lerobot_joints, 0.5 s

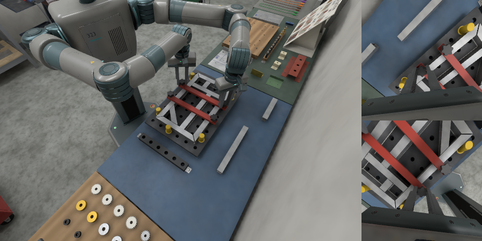R joints 95 -15 -91 97 -86 87 147, 386 227 100, 0 0 -100, -58 -81 0, 30. L joints 86 48 -81 99 88 -96 -146, 624 302 99, 0 0 -100, -28 -96 0, 30. Torso joints 677. Base. Camera 913 -157 755, -44 30 -85, 60 80 -2
{"right_j1.pos": 94.8, "right_j2.pos": -14.5, "right_j3.pos": -91.2, "right_j4.pos": 97.2, "right_j5.pos": -85.9, "right_j6.pos": 86.8, "right_j7.pos": 147.4, "right_grip.pos": 24, "left_j1.pos": 85.9, "left_j2.pos": 48.1, "left_j3.pos": -81.1, "left_j4.pos": 98.5, "left_j5.pos": 88.0, "left_j6.pos": -96.1, "left_j7.pos": -146.2, "left_grip.pos": 24, "t1.pos": 676.9, "forward.pos": 0.0, "left.pos": 0.0, "turn_left.pos": 0.0}

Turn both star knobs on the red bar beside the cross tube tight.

{"right_j1.pos": 94.8, "right_j2.pos": -14.6, "right_j3.pos": -91.3, "right_j4.pos": 97.1, "right_j5.pos": -85.8, "right_j6.pos": 86.8, "right_j7.pos": 147.8, "right_grip.pos": 33, "left_j1.pos": 85.9, "left_j2.pos": 48.1, "left_j3.pos": -81.1, "left_j4.pos": 98.4, "left_j5.pos": 88.0, "left_j6.pos": -96.1, "left_j7.pos": -146.6, "left_grip.pos": 33, "t1.pos": 676.8, "forward.pos": 0.0, "left.pos": 0.0, "turn_left.pos": 0.0}
